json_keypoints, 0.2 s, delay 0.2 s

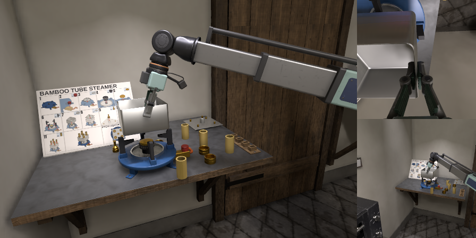R 768 -425 223, 34 1 -94, 0 100 1, 3. Base. Camera 891 293 430, -29 -90 -31, -95 32 -5
{"arm": {"points": [726.5, -426.3, 335.6, 767.6, -436.6, 222.7, 767.6, -414.1, 222.9]}, "base": [0.0, 0.0, 0.000]}

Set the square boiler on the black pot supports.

{"arm": {"points": [719.2, -425.5, 320.2, 760.4, -435.9, 207.5, 760.4, -415.9, 207.5]}, "base": [-0.1, 0.0, 0.000]}
